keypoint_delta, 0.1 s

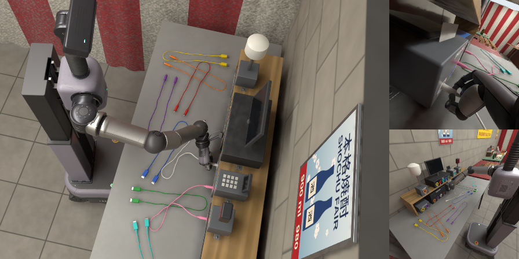R 207 1784 646, 45 89 -11, -24 0 -97, 0, tips 14 30 89, 15 48 91, 5 38 52, -8 36 47. Base. Camera 1816, 6 91 42, 100 -7 0

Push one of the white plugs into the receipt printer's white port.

R497501500500500496502500505t506525482i506475479m500500500r500500500 B500500500
